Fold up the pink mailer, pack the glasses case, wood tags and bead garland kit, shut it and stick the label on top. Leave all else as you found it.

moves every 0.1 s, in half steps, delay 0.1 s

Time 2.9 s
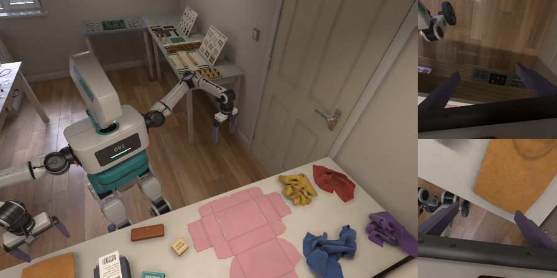C544 R348735336500600500425500434128e278678362 L527722488500600500575500566128e476663543

hold
B500500502
B500500508
B500500517
B500500526
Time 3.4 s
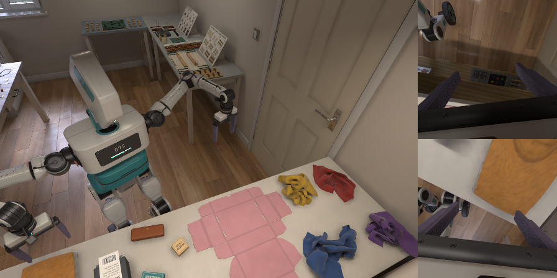C544 R351735336500600500427500432128e281678360 L526722492500600500573500568128e474663545

L500500503 B500500534
R503500500 B500500542
B500500549
B500500555
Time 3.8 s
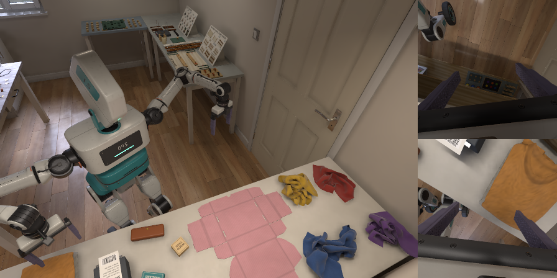C544 R364735334500600500434500425128e289679352 L522722507500600500566500575128e466663553

B500500561
L499500501 B500500567
B500500572
B500500576
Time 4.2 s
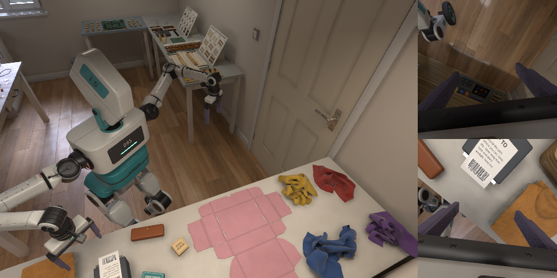C544 R391735333500600500452500412128e317679333 L507722537500600500548500588128e440662571

B500500578
B500500580
B500500581
L499500501 B500500582
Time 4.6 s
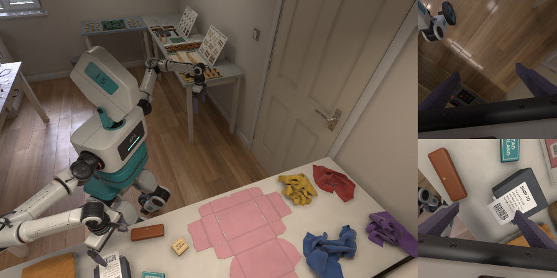C544 R416735339500600500472500404128e340679324 L486722563500600500528500596128e418662580

R501500501 B500500581
L500500500 B500500580
B500500577
B500500574
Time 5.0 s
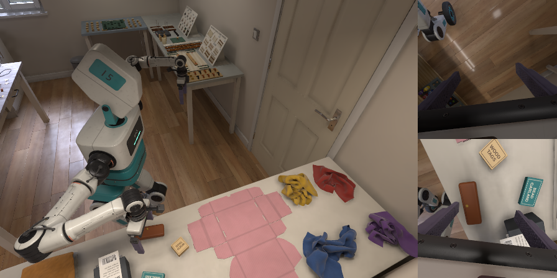C544 R444735352499600500496500400128e374679318 L457722586500600500504500600128e386662586

B500500570
B500500565
B500500559
R500500497 B500500553
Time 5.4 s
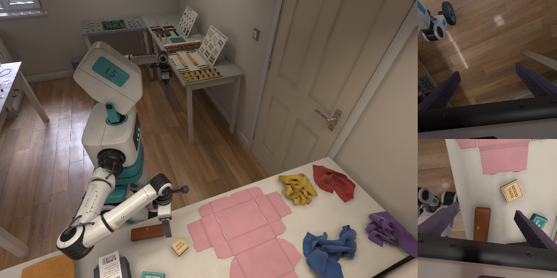C544 R464735368499600500517500401128e403679321 L428722599500600500483500599128e358662585

L501500499 B500500546
B500500538
B500500530
B500500522
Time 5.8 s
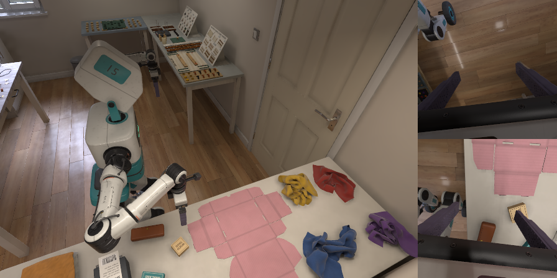C544 R475735379500600500530500404128e422679325 L409722604500600500470500595128e339662581

R499500499 L501500501 B500500514
L503500500
B504500501
B512500500
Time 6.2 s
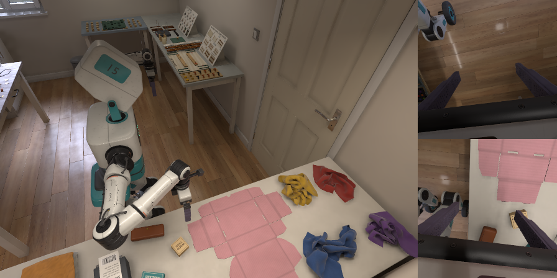C544 R477735382500600500533500406128e427679327 L404722605500600500467500594128e334663579

B521500500
B530500500
B537500500
B544500500
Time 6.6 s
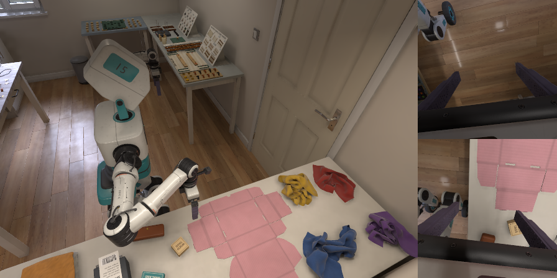C544 R487735386500600500533500406128e435678330 L414722609500600500467500594128e342663582

B551500500
B556500500
B561500500
B565500500
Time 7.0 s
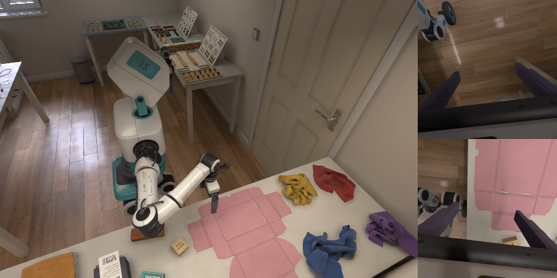C544 R512735394500600500533500406128e462679339 L439722617500600500467500594128e369663591

B567500500
B569500500
B570500500
B569500500
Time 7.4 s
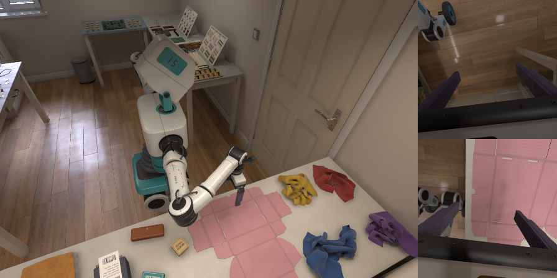C544 R537735403500600500533500406128e483679347 L463722626500600500467500594128e390663598

B567500500
B565500500
B562500500
B557500500
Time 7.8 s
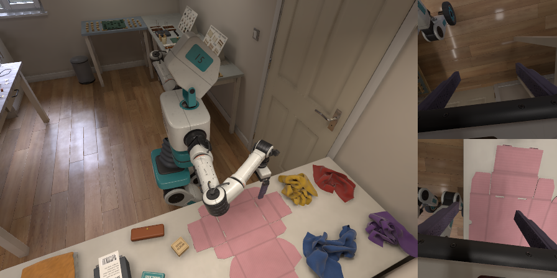C544 R564735413500600500533500406128e511679357 L491722636500600500467500594128e418663608

B551500500
B545500500
B538500500
B530500500
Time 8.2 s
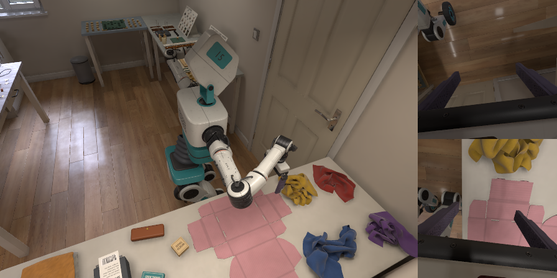C544 R585735420500600500533500406128e533679364 L512722643500600500467500594128e440663616

B522500500
B514500500
hold
B500500496
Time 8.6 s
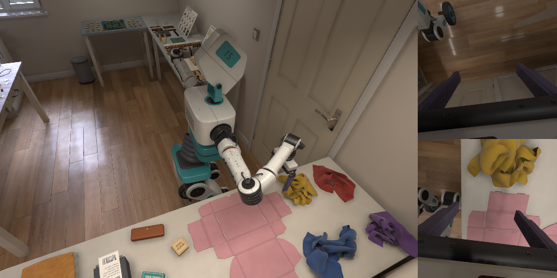C544 R593735423499600500533500406128e543679368 L520722646500600500467500594128e450663619

B499500490
B500500482
B501500475
R499500499 L501500499 B501500468
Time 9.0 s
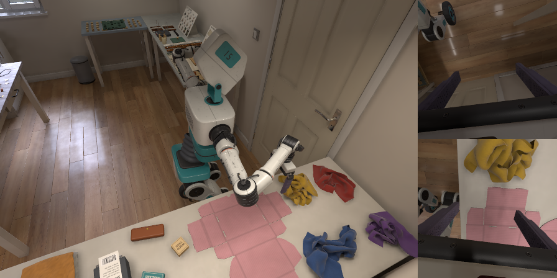C544 R590735419500600500529500404128e539679366 L525722644500600500471500596128e453663620

B500500462
B500500455
L501500501 B500500449
L503500500 B500500444
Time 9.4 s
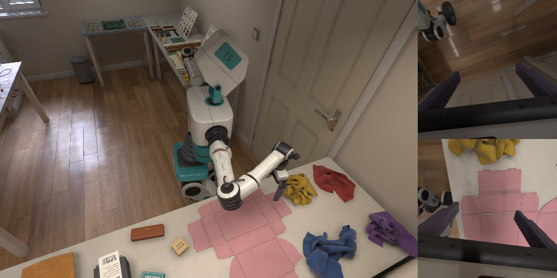C544 R577735406500600500515500401128e518678361 L547722638500600500485500599128e473663625

R499500499 B500500439
B500500434
B500500429
B500500426
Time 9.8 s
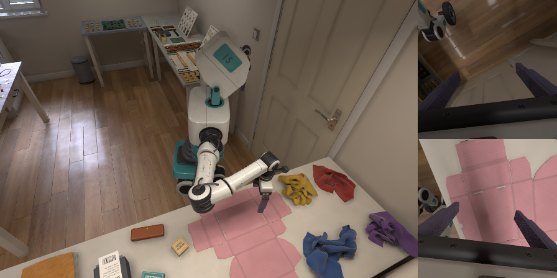C544 R561735393500600500498500400128e498678359 L571722627500600500502500600128e492663627

B500500423
B500500420
L501500499 B500500418
B500500417
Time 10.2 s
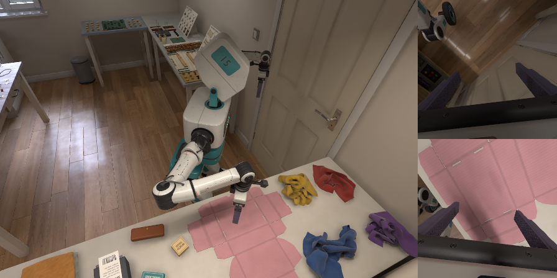C544 R531735379500600500471500404128e458678364 L603722602500600500529500596128e531663622

B500500416
B500500416
B500500417
B500500419
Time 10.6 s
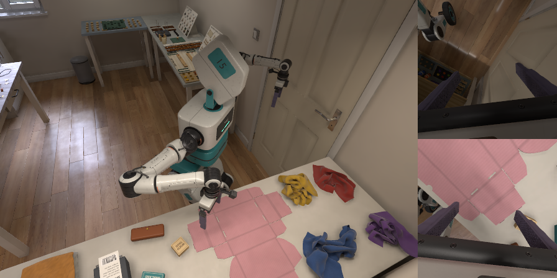C544 R504735373500600500451500413128e433678373 L624722574500600500549500587128e555663612

B500500421
B500500423
B500500426
B500500430
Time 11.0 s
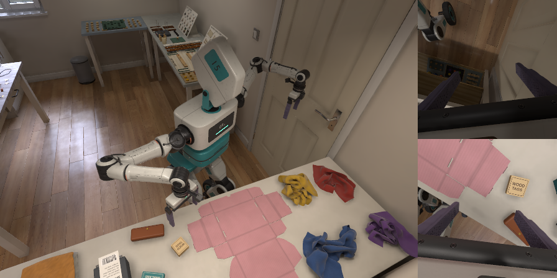C544 R471735375500600500429500429128e400678397 L640722537500600500571500571128e587663589

B500500434
B500500439
L501500501 B500500444
B500500450
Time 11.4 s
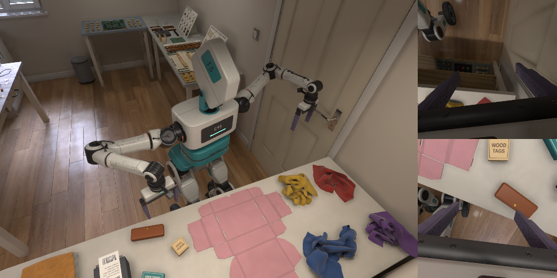C544 R451735381500600500419500442128e386678412 L645722512500600500581500558128e599663574

B500500456
L499500501 B500500463
R501500499 B500500469
B500500476
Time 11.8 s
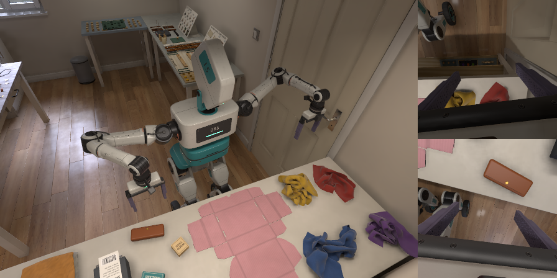C544 R437735387500600500412500453128e376678427 L646722493500600500588500547128e609663559

L501500501 B500500483
B500500491
R501500501
hold
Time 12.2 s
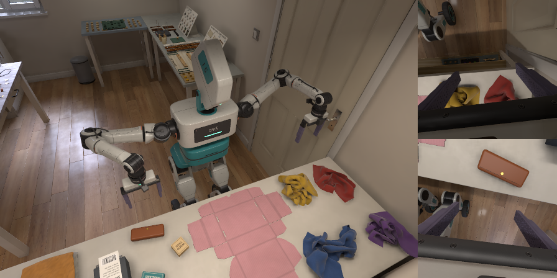C544 R432735389500600500410500457128e372678433 L646722486500600500590500543128e612663553

hold
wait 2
R506502500500502497500
R516504498501506496500
R528504496503512491500e504518482
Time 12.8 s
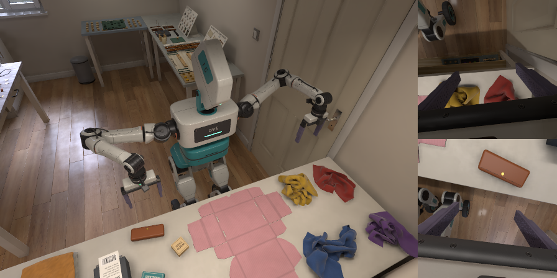C544 R433735389501600500410501457128e372678433 L646722486500600500590500543128e612663553

R542506493504516487500e505528474
R556508493505520483500e509532467
R569508494507524481500e513534460
R580504494509526481500
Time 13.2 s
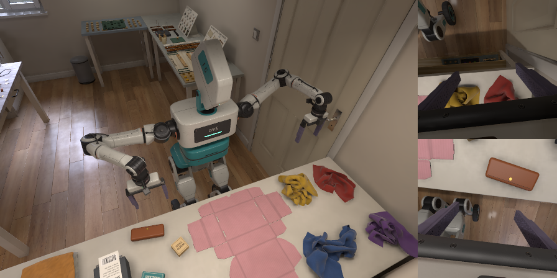C544 R442737388510599503406510468128e374684428 L646722487500600500590500543128e612663553

R590500498514528480500
R600496502516530480500e535532437
R610490506519532483500e545522432 Le500498500
R616484511521532487500e558510425
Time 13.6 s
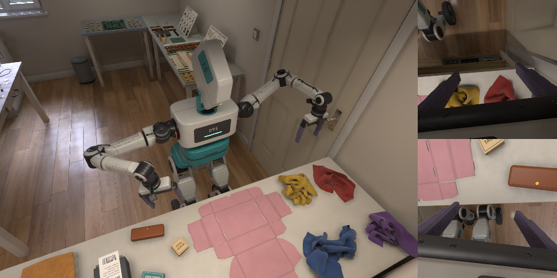C544 R461737388525596509404526491128e380692415 L646722486500600500590500543128e612663553

R615478518521532492500e566504425
R612476527523532497500e570492429
R611476531521534501500e579478432
R604476536519534507500e586464438 Le501498499
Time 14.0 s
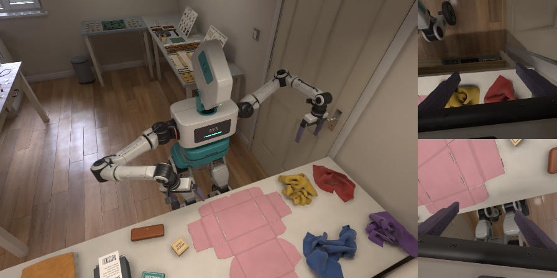C544 R489732393533593518407529522128e399691395 L646722486500600500590500543128e612663553

R596476542516534512500e592452447
R584480542512536517500e590442458
R573486539508538518500e588436471
R562492537503540520500e584428484
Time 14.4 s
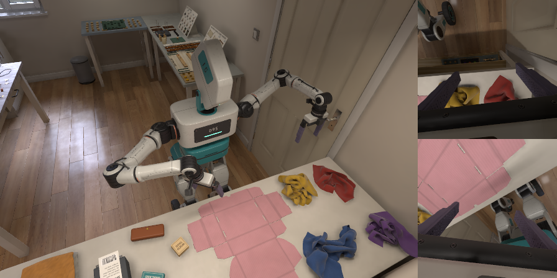C544 R507728400528594520413517546128e415682387 L646722486500600500590500543128e612663553

R552496533499540521500e582424495
R543498524495540520500e578424505
R536500518491540519500e571430512
R527502512488538516500e564434520
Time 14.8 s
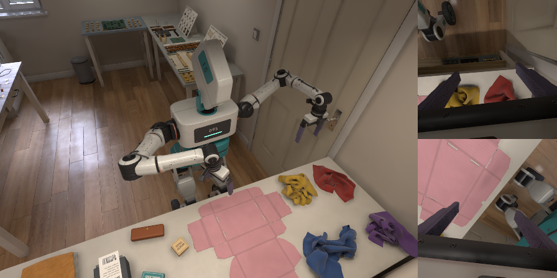C544 R519727407517598512428504570128e434666385 L646722486500600500590500543128e612663553

R520504505488536513500e554440524
R514504500488532510500e544448526
R510504496489528509500e537456525
R507502496489522506500e530466523
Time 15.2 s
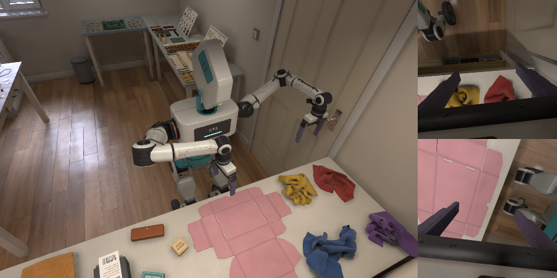C544 R524728409507600498452505588128e448650391 L646722486500600500590500543128e612663553

R506502497492516503500e522476518
R503500497494510503500
hold
R500500500500502500500
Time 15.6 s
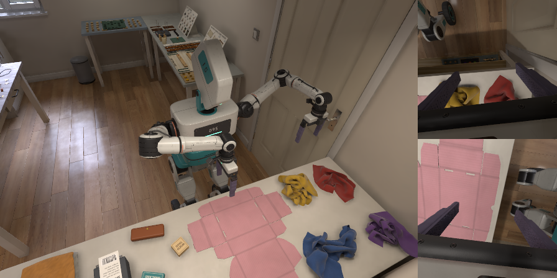C544 R525728408503600492462509592128e452647394 L646722486500600500590500543128e612663553

hold
hold
hold
L500500497
L501500490497500497500
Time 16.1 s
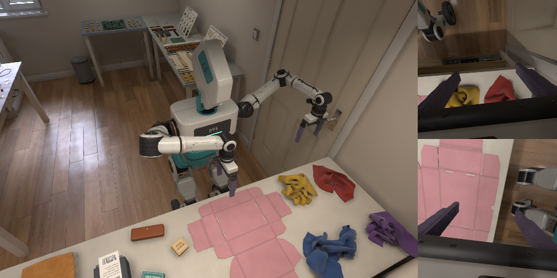C544 R525728408503600492462508592128e452647394 L646722486500600500590500543128e612663553

L501502482494502497500e499496499
L502502472491502497500e500494497
L503502462489504495500e501494496
L502502452484504493500e501496496
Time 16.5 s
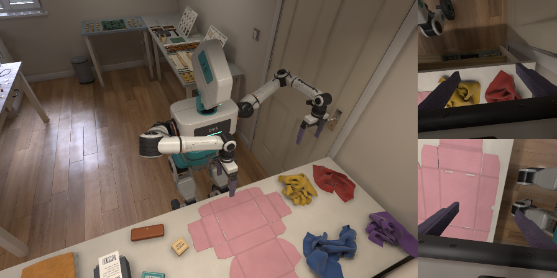C544 R525728408503600492462508592128e452647394 L647723480503600494591500542128e613662552

L499500443481504493500e501496496
L497498434479506491500e500494494
L494498425476506491500e501494493
L491494417472506492500e503492489
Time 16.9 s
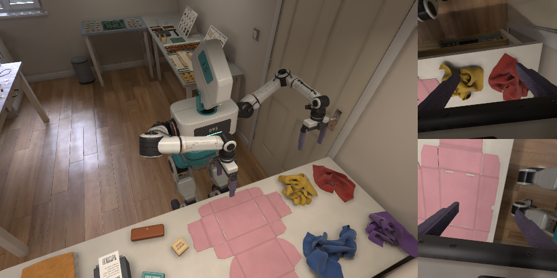C544 R525728408503600492462508592128e452647394 L646723468508598481592500538128e613661551

L486488410470508494500e503490489
L479484403467510494500e503492489
L472480399464510494500e504494490
L466476396460512495500e504494490
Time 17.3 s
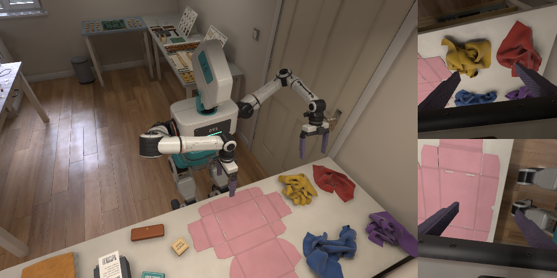C544 R525728408503600492462508592128e452647394 L643720448511591459595503532128e614659548

L468472395457514493500e507502490
L485474400454518487500e513520495
L509480406451524476500
L523484412450528463500
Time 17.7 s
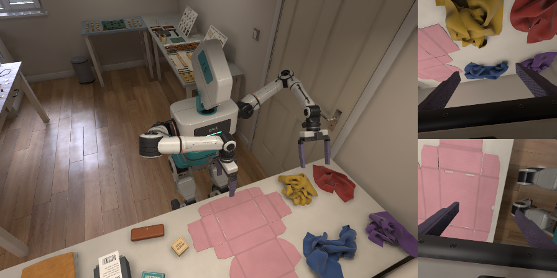C544 R525728408503600492462508592128e452647394 L638715427511573432598503519128e616660546

L515482412448532456500e530582498
L492474412445534450500e528588494
L468464414444536446500e526586481
L449448423443536441500e523578475
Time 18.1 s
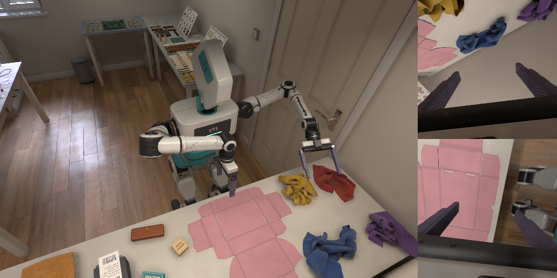C544 R525728408503600492462508592128e452647394 L638709405508532406595468497128e623681543

L449430440445532433500e518566473
L455418460450526428500e512550473
Re500500500 L453416471456522425500e509538473
L440420479456520425500e511532469
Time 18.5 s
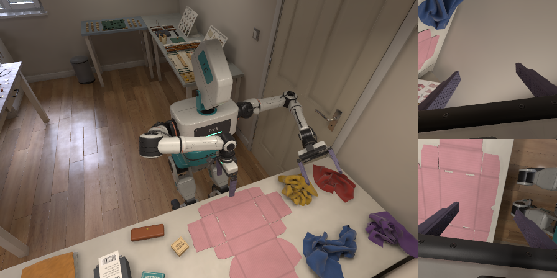C544 R525728408503600492462508592128e451647394 L627693395494494400564423500128e626693538

L422430484457522423500e510530466
L408450490460524423500e510524463
L397462495460526423500e510518457
L390480503461528425500e510510457
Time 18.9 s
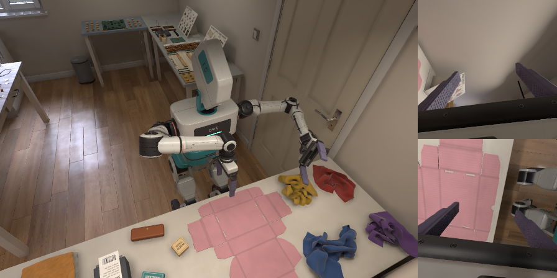C544 R525728408503600492462508592128e452647394 L610681393470477407519404518128e628697532

L387498508464530427500e509508456
L387514514467532427500e507506455
L393532517469532429500e507498457
L403546521470532430500
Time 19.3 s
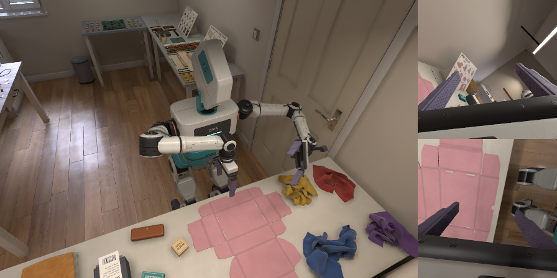C544 R525728408503600492462508592128e452647394 L585682395438480424474414545128e630699522

L416558522474532431500
L430568522477530434500e503488459
L445572520480530437500e503480462
L459574519483530440500e502482466
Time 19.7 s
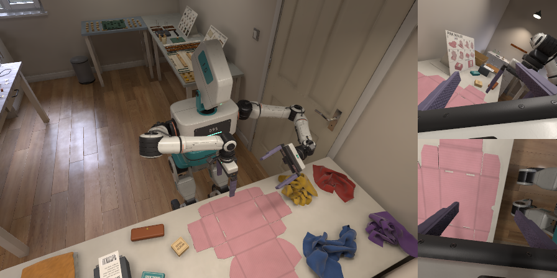C544 R525728408503600492462508592128e452647394 L568695400418504444451446568128e631698513

L474572519484528444500e501482467
L488570516486526448500
L498566514490524452500
L506560511493520455500
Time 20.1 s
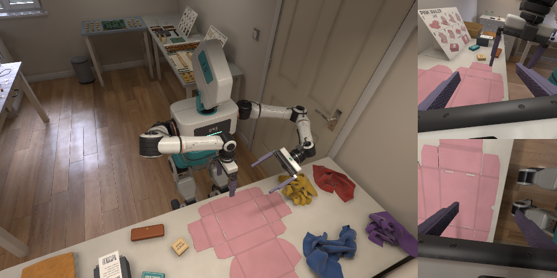C544 R525728408503600492462508592128e452647394 L563711403415534459450476583128e631694506

L513552510493518461500e500480480
L514544508495516465500e498480482
L516536507496514472500e497484483
L516530504498510476500
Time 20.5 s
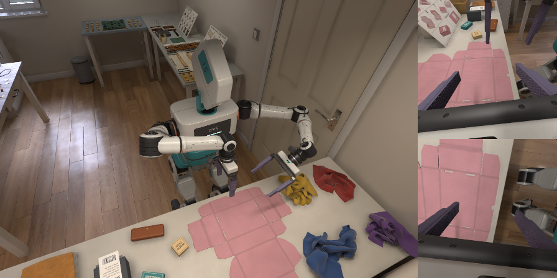C544 R525728408503600492462508592128e452647394 L566721405423555467457494590128e631691501

L514520502498508482500
L509514503498506487500
L504508501
L503502500500500497500
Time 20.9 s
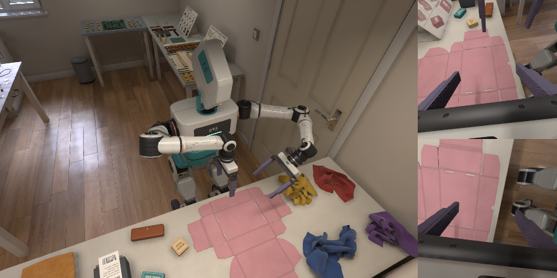C544 R525728408503600492462508592128e452647394 L568726406429564471462500593128e631689499

hold
hold
R500504500500500500473 L496502496500500500487
R500526500 L477512478
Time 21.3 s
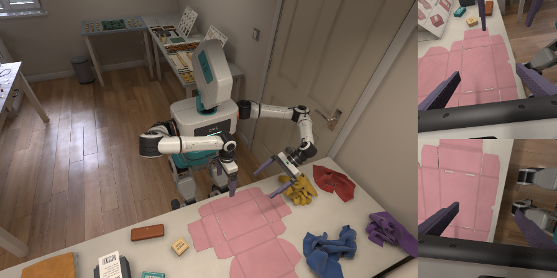C544 R525728408503600492462508592128e452647394 L568726406429564471462500592128e631689499

R500548500500500500460 L458524454501500501465
R501562499499500499460 L436536431
R501568499499498499460 L422544414500500500476e469508402
R500574500500498500460 L413548409
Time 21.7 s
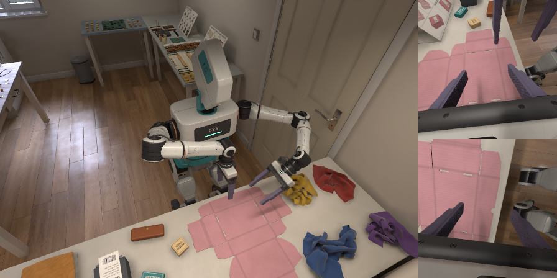C544 R525739408503600492462509592096e454650392 L558732394429564472463499593083e628690488

R499576499500500500468e521526490 L414550407499498499484
R500572500 L424562417
R500560500 L439572434
R499536501 L465574461
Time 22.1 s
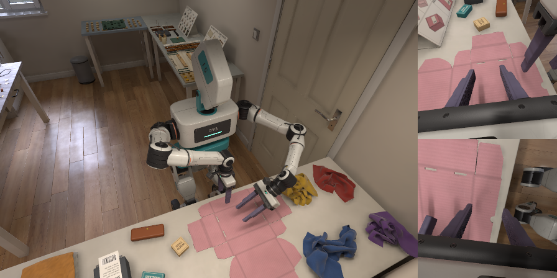C544 R525756408503600492462509592056e459658389 L539746374429564472463499593057e615696463

L490570488
L501560499
L503548500
L501538499
